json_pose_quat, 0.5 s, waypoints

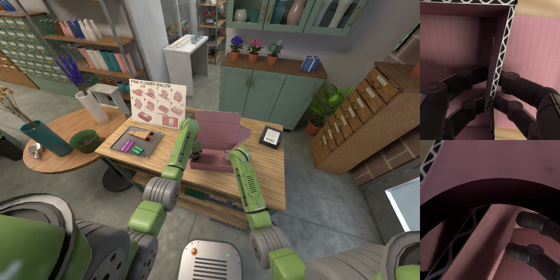R 597 -104 28, 59 -6 -81, 6 100 -4, 43, tips 18 -26 130, 18 33 131, -18 24 131, -18 -20 130. L 575 145 21, 3 0 -100, 0 100 0, 0, tips 19 6 145, 18 -8 145, -18 -4 143, -18 10 145. Base. Camera 111 8 728, 65 6 -76, 9 -100 0
{"right": {"position": [0.597, -0.104, 0.028], "rotation": [0.309, 0.021, 0.951, -0.027], "gripper": 0.043, "thumb": [0.018, -0.026, 0.130], "index": [0.018, 0.033, 0.131], "middle": [-0.018, 0.024, 0.131], "ring": [-0.018, -0.020, 0.130]}, "left": {"position": [0.575, 0.145, 0.021], "rotation": [0.016, 0.002, 1.000, -0.001], "gripper": 0.000, "thumb": [0.019, 0.006, 0.145], "index": [0.018, -0.008, 0.145], "middle": [-0.018, -0.004, 0.143], "ring": [-0.018, 0.010, 0.145]}, "base": [0.000, 0.000, 0.000]}

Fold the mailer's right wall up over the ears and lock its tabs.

{"right": {"position": [0.597, -0.105, 0.020], "rotation": [0.308, 0.022, 0.951, -0.027], "gripper": 0.032, "thumb": [0.018, -0.020, 0.128], "index": [0.018, 0.023, 0.128], "middle": [-0.018, 0.016, 0.127], "ring": [-0.018, -0.010, 0.127]}, "left": {"position": [0.575, 0.144, 0.020], "thumb": [0.019, -0.004, 0.139], "index": [0.018, 0.004, 0.141], "middle": [-0.018, 0.005, 0.139], "ring": [-0.018, 0.000, 0.142]}}
